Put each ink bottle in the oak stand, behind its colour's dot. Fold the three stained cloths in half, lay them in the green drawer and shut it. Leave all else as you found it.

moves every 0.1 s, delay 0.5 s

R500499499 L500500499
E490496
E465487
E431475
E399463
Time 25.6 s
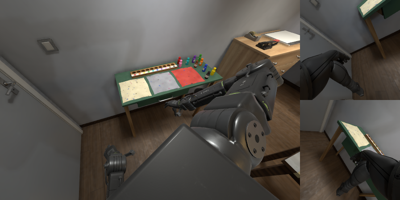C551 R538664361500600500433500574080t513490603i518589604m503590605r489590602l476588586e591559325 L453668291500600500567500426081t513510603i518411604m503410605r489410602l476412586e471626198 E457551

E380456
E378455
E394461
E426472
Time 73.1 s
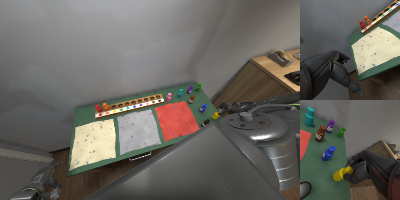C555 R610646335501600500533500595015t513524604i520553606m505553605r492536547l482535543e617535284 L404640255500600500546500411081t513510603i518411604m503410605r489410602l476412586e418592159 E472555

R434498508500486501500
R432500508500487500500
R432500507500487500500
R432500507500487500500
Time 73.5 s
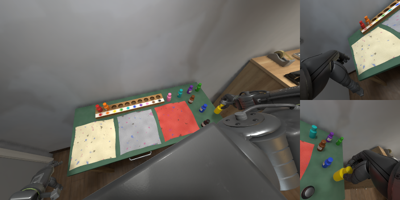C555 R600630337501600500527500596015t513524604i520553606m505553605r492536547l482535543e615523281 L404640255500600500546500411081t513510603i518411604m503410605r489410602l476412586e419592160 E472555

R432500507500487501500
R433500508500487501500
R433501507500487501500
R433501507500488501500
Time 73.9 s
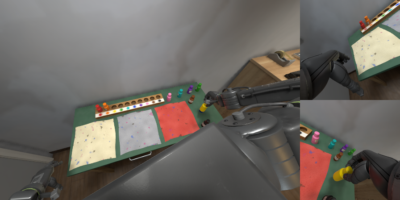C555 R576630340501600500511500599015t513524604i520553606m505553605r492536547l482535543e614529288 L404640255500600500546500411081t513510603i518411604m503410605r489410602l476412586e419592159 E472555

R432502507501490501500
R432503507501491501500
R433504507500492500500
R433504507500492500500
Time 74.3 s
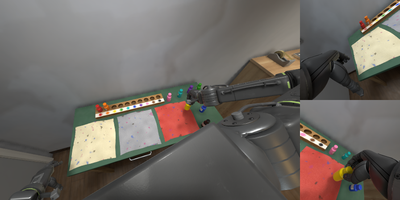C555 R553630342501600499495501600015t513524604i520552606m505553605r492536547l482535543e613543299 L404640255500600500546500411081t513510603i518411604m503410605r489410602l476412586e419592159 E472555

R433505507500492500500
R433505507501492501500
R433504507501492501500
R433504506501492501500
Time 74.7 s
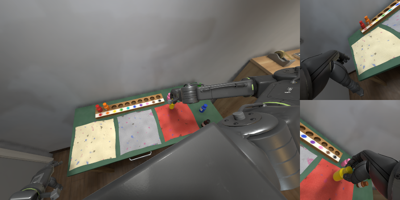C555 R529632345500600500483500599015t513524604i520552606m505553605r492536547l482535543e604564310 L404640255500600500546500411081t513510603i518411604m503410605r489410602l476412586e419592159 E472555

R433505506500492500500e441527519
R433505506500493500500e439515521
R434505507501493501500e440506520
R434504507501493501500e440504515
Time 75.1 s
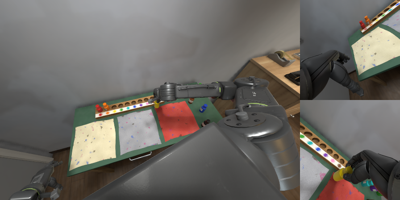C555 R506634348501600499474501597015t513524604i520552606m505553605r492536547l482535543e587581319 L404640255500600500546500411081t513510603i518411604m503410605r489410602l476412586e419592159 E472555

R434504507501492501500e440505509
R434505507500492501500e439505505
R435505507500492501500e440503501
R436506508501492501500e440500498
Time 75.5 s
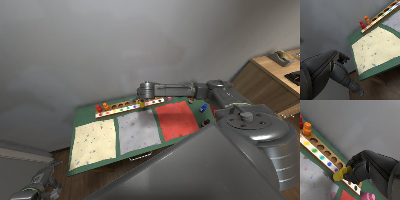C555 R482635351501600499465501594015t513524604i520552606m505553605r492536547l482535543e566588326 L404640255500600500546500411081t513510603i518411604m503410605r489410602l476412586e419592159 E472555

R439508508501493501500
R449514506501494501500
R461520505501496501500
R478523503
